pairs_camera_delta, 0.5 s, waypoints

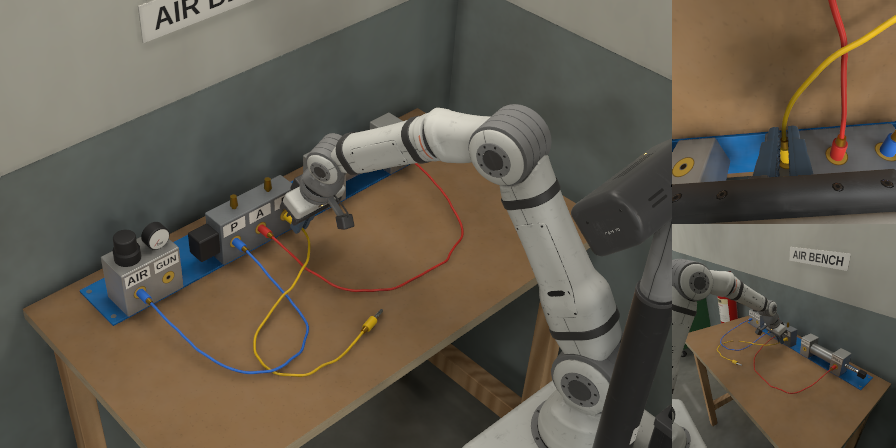R -68 0 1956, -27 50 82, -75 42 -51, 8. Base. Camera 1314, 1 -77 -64

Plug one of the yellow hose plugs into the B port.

position x=-10 y=-8 z=+8 rotation rx=+1.7 ry=-1.1 rz=+1.2 grip=-8 | base forward=+0 left=+0 turn_left=+0.0
